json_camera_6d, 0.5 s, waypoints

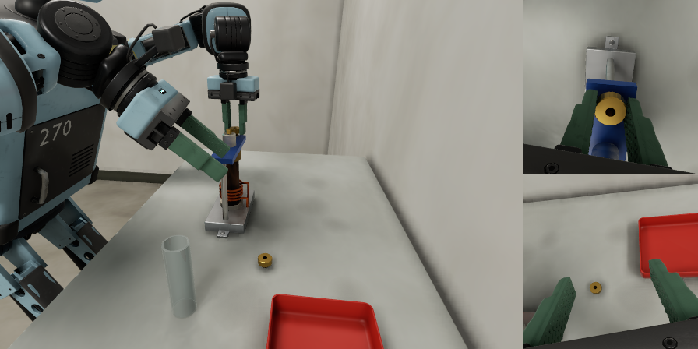R -60 -22 407, 74 59 33, 7 42 -90, 70. L -65 -112 726, 0 90 43, 97 11 -23, 26. Base. Camera 1251, 1 -91 -42
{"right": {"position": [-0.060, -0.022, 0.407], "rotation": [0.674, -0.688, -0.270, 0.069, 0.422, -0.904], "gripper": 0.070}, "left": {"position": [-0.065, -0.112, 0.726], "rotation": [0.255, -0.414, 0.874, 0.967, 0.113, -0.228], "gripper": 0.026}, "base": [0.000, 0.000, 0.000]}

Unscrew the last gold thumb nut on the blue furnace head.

{"right": {"position": [-0.060, -0.022, 0.407], "rotation": [0.674, -0.688, -0.269, 0.068, 0.421, -0.904], "gripper": 0.070}, "left": {"position": [-0.065, -0.117, 0.726], "rotation": [0.249, -0.422, 0.872, 0.969, 0.111, -0.222], "gripper": 0.038}, "base": [0.000, 0.000, 0.000]}
